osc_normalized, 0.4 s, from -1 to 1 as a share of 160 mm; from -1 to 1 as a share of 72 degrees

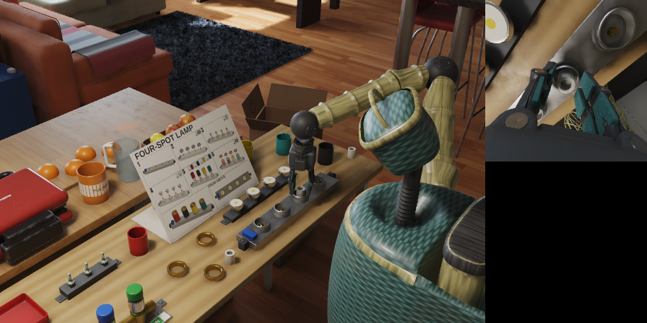R 498 -242 71, 0 0 -100, -90 -44 0, 41. Base. Camera -328 1010 1120, 55 -64 -54, -76 -65 -1

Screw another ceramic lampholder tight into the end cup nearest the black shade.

[0.008, -0.062, 0.158, 0.000, 0.001, 0.033, 0.17, 0.000, 0.000, 0.000]
